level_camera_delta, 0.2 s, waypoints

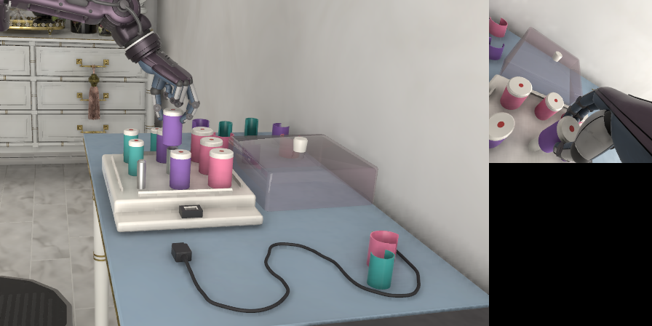R -110 269 1115, 0 100 0, 100 0 -9, 28, tips 12 18 104, 20 59 105, 6 59 105, -9 35 47, -18 36 42. Base. Camera 418, 2 30 95, 100 -7 0

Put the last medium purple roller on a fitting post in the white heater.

R501528501501500500485t502517496i499491498m500492497r500499501l500500500 B500500500
